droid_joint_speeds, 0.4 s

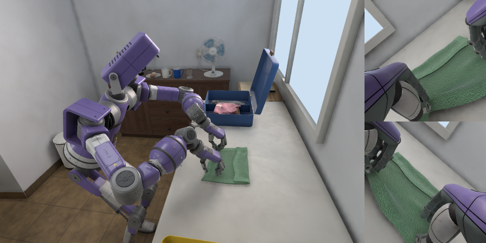R joints 100 42 -73 114 45 -77 57, 548 -93 35, 0 0 -100, 98 20 0, 30, tips 15 24 124, 21 69 125, 4 70 125, -13 70 122. L joints 103 36 -77 111 40 -83 69, 558 65 35, 3 0 -100, -100 6 -3, 0, tips 14 -43 122, 16 -59 125, 3 -58 125, -12 -53 122. Torso joints 340. Base. Camera 631 -801 690, -24 84 -49, 97 23 -7

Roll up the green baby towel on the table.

[-0.01, 0.00, 0.00, 0.00, 0.00, 0.01, 0.00, 0.68, 0.000, 0.000, 0.000, 0.000, 0.000, 0.000, 0.000, 0.000, 0.000, 0.000, 0.000, 0.000, 0.02, -0.01, 0.02, -0.01, 0.02, -0.01, -0.02, 1.00, 0.000, 0.000, 0.000, 0.000, 0.000, 0.000, 0.000, 0.000, 0.000, 0.000, 0.000, 0.000, 0.000, 0.000, 0.000, 0.000]
